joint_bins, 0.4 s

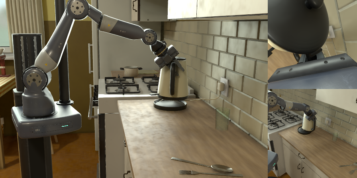R joints -68 37 69 3 31 96, 307 619 221, 23 64 -73, 41 62 67, 24. Torso joints 519. Camera 1430 -225 446, -86 46 -22, 47 88 0

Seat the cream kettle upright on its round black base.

104 131 129 92 123 178 0 128
